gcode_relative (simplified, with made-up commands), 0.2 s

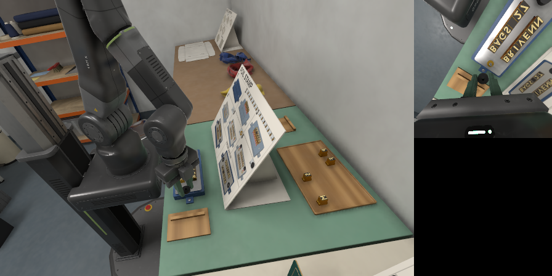R 277 -187 65, 0 -1 -100, 76 65 -1, 25. Base. Camera 370 -568 541, -1 78 -62, 98 -10 -14

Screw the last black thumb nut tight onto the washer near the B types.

G91 G1 X0.2 Y21.5 Z-4.1 A0.1 B0.1 C11.5 S0.0
